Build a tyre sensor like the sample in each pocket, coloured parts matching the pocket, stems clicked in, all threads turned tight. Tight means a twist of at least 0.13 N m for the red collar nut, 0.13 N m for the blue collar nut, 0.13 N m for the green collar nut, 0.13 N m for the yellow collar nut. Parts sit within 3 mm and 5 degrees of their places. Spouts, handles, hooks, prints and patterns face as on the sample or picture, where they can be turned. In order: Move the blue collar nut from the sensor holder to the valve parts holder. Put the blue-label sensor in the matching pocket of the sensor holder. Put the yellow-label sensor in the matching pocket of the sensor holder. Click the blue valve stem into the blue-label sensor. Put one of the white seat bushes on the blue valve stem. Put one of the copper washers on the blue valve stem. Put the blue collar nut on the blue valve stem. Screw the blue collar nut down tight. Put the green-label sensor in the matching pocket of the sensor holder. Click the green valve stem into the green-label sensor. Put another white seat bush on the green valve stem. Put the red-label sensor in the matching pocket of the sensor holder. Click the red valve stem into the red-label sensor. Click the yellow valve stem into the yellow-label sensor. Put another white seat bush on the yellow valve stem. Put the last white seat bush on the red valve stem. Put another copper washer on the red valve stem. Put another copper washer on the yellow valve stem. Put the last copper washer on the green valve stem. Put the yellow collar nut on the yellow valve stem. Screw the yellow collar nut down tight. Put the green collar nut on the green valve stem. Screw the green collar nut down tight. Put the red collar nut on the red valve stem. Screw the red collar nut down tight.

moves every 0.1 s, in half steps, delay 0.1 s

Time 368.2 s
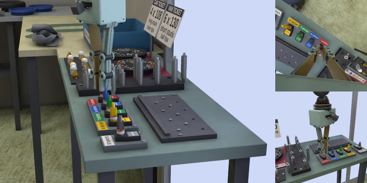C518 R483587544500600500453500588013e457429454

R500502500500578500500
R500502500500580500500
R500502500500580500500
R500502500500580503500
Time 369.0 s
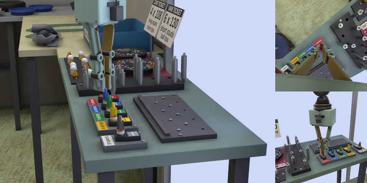C518 R482587544500600500568500574013e457429454

R500502500500580500500
R500502500500580500500
R502502499500580500500
R502502499500574500510
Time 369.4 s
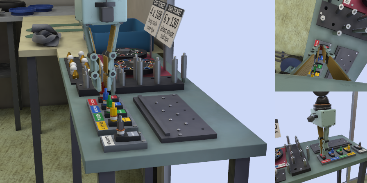C518 R482587544500600500598500521013e457429454

R500502500500548500500
R500502500500520500500
hold
hold
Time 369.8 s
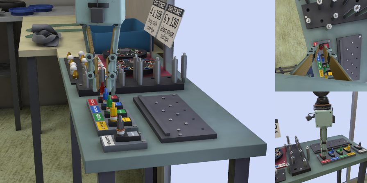C518 R483588544500600500599500490023e458429455

hold
hold
R500500500500466500500
R500500500500430500500
R500500500500420500500
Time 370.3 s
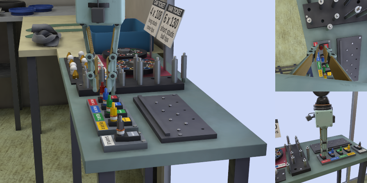C518 R483587544500600500600500501023e457429455

R500500500500420500500
R500500500500420500500
R500500500500420500500
R500500500500422500500
